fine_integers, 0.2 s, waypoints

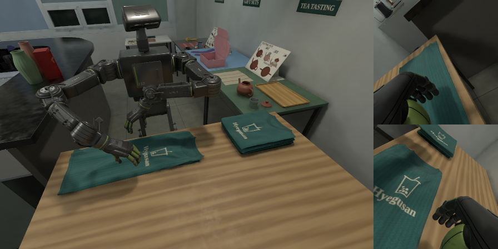R 519 -160 908, 0 0 -100, 9 100 0, 58, tips 15 10 124, 21 83 125, 4 83 125, -12 84 122, -28 86 109. L 306 -110 913, 1 1 -100, -9 100 1, 58, tips 15 -10 124, 21 -83 126, 4 -83 125, -13 -84 122, -27 -85 110. Base. Camera 1055 -17 1488, -76 18 -63, 26 97 -3
51934,-16035,90782,-1485,-31335,-18,5764,1502,1042,12448,2107,8320,12522,433,8292,12536,-1214,8390,12185,-2761,8553,10915,30617,-11005,91342,-1371,31315,107,5825,1495,-1005,12450,2085,-8330,12564,383,-8329,12540,-1271,-8402,12155,-2743,-8524,10953,0,0,0

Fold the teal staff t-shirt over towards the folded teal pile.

51815,-14652,89854,-610,-31434,18,5763,1507,1051,12450,2120,8352,12498,436,8309,12539,-1211,8394,12181,-2755,8571,10911,30032,-12550,90153,-488,31364,140,5833,1506,-957,12466,2086,-8393,12552,379,-8347,12543,-1293,-8438,12117,-2739,-8542,10949,6,-1,0
